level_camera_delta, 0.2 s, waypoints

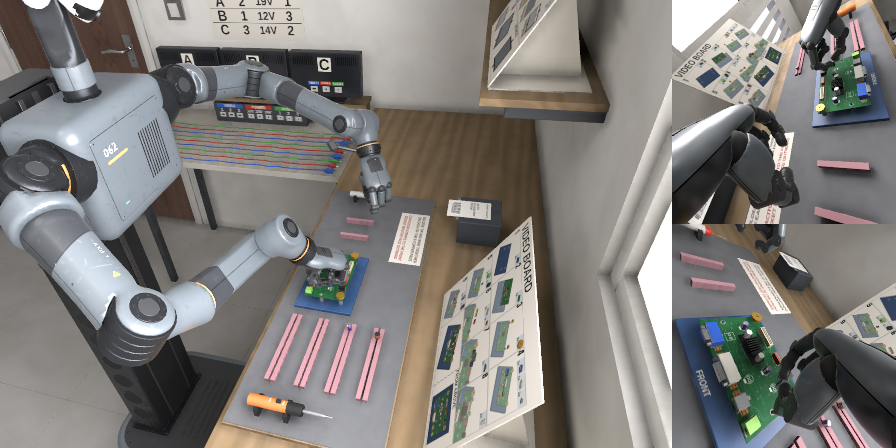R -61 794 797, 0 100 0, 96 0 29, 0, tips 17 35 107, 25 55 109, 6 45 63, -14 43 56. L 51 740 1024, 0 100 0, -32 0 95, 16, tips 17 -23 108, 26 -69 109, 6 -44 75, -13 -40 66. Base. Camera 1653, -4 61 79, 100 6 0

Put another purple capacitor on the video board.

R500503501503496495501t502505498i500494496m500500500r500500500 L500500500500500500499t500499500i500500500m500500499r500500500 B500500500
